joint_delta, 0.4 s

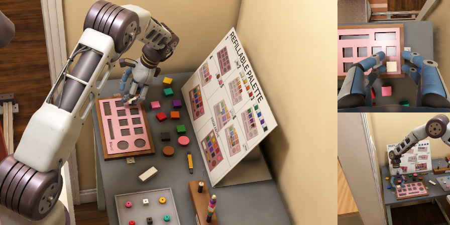R joints -50 55 82 21 61 -53, 601 504 52, -41 1 -91, 1 100 1, 36, tips 18 -26 147, 18 26 147, -18 27 147, -18 -27 147. Torso joints 416. Base. Camera 373 -773 1401, 19 65 -74, 98 -21 6

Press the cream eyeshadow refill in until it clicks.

R436463562380349630501t500500500i500500500m500499500r500501500 B500500500
